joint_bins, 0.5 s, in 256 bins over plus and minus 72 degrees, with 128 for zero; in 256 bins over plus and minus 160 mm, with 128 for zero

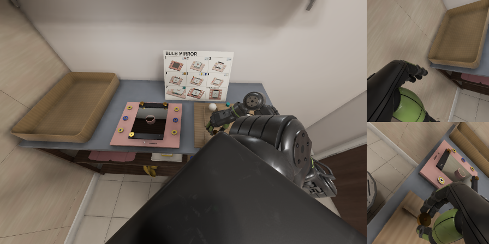R joints -44 26 55 132 85 -90 -58, 181 -374 100, 0 0 -100, 67 74 0, 20, tips 15 29 125, 24 63 126, 6 63 125, -10 43 56, -22 42 50. L joints 114 62 -73 111 86 -97 48, 440 273 451, 0 0 -100, -100 0 0, 96, tips 15 12 123, 21 -106 124, 4 -106 125, -13 -107 122, -28 -104 102. Torso joints 461. Base. Head -44 55. Camera 72 -50 619, 41 -40 -82, -69 -72 0

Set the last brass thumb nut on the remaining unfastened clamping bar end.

154 155 88 123 127 129 131 11 128 131 127 128 127 128 128 127 128 128 128 128 128 128 128 128 128 128 128 128 128 128 255 128 128 128 128 128 128 128 128 128 128 128 128 128 128 128 128 128 128 128 128 128
